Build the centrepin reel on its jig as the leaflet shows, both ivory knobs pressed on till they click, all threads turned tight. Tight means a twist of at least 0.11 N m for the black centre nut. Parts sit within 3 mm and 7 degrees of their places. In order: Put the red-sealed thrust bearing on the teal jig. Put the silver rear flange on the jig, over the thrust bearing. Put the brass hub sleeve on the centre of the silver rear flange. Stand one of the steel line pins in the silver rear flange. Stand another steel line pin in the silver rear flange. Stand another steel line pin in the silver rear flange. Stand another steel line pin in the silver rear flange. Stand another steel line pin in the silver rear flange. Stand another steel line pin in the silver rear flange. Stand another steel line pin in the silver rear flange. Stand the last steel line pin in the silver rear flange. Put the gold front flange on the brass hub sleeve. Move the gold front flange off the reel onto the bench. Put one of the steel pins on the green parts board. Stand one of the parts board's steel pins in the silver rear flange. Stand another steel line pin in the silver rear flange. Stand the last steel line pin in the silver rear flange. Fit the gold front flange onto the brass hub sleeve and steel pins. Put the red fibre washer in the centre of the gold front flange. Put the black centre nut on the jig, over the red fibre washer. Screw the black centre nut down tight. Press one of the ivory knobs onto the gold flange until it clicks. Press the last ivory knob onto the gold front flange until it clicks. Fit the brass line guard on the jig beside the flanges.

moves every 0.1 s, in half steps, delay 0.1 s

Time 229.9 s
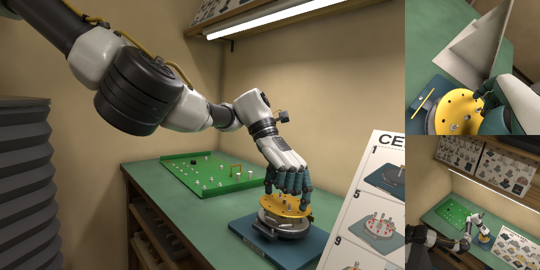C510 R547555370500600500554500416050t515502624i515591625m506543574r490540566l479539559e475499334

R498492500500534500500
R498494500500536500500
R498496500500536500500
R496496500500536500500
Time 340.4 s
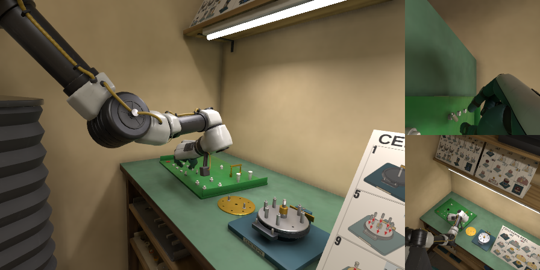C510 R485567454500571570404481519009t515530625i515564626m507544574r490540566l479540559e457514363

R498494498502530530500
R498496498502530530500
R496494499500530530500
R496494501500530530500
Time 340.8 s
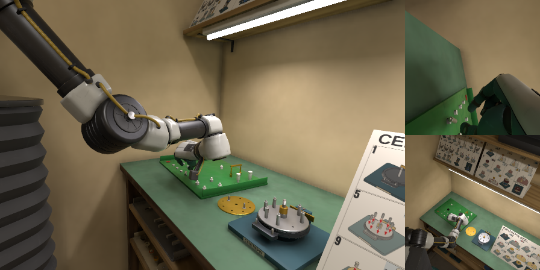C510 R485566454500571571415462537009t515530625i515564626m507544574r490540566l479540559e456516357

R498494498500530528500
R498494498502530528500
R498496498500530528500
R496496501500530530500
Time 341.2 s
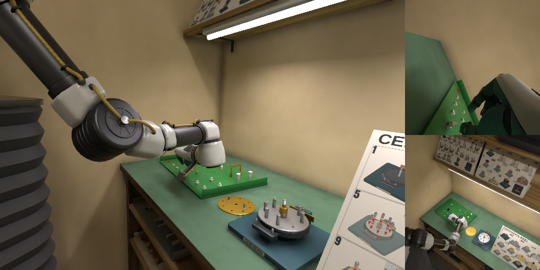C510 R485566454500571571434447553009t515530625i515564626m507544574r490540566l479540559e455518351

R496494501500530530500
R496494501502530528500
R498494498500530528500
R498494498500530528500
